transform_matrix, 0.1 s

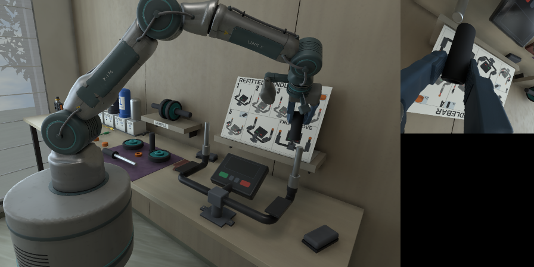R 332 -629 379, 61 -3 -79, 5 100 1, 34. Base. Camera -511 -549 579, 91 26 -32, 29 -96 4
matrix: -0.788 0.049 0.613 0.332 0.043 0.999 -0.026 -0.629 -0.614 0.006 -0.790 0.379; gripper: 0.034
base: 0.000 0.000 0.000

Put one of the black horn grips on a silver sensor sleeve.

matrix: -0.721 0.049 0.692 0.321 0.040 0.999 -0.029 -0.652 -0.692 0.007 -0.722 0.379; gripper: 0.032
